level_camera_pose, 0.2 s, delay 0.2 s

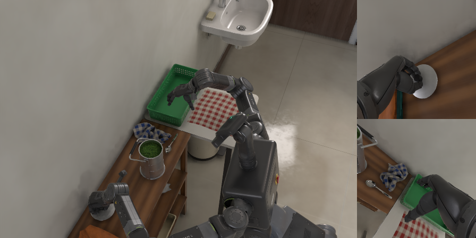R 3 1483 1391, 0 100 0, -95 0 31, 96, tips 15 -12 123, 21 106 124, 4 106 125, -13 107 122, -28 104 102. L -345 1626 924, 0 100 0, 96 0 -27, 17, tips 15 -29 124, 21 -61 126, 4 -59 125, -12 -54 122, -28 -56 109. Base. Camera 1656, 0 75 66, 100 1 0
R501871598500600500405500531096t500500500i500500500m500500500r500500500l500500500 L414906481500600500596500473017t500500500i500500500m500500500r500500500l500500500 B500500500

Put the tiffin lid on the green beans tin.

L414893481500600500596500473002t502488497i499508497m500503499
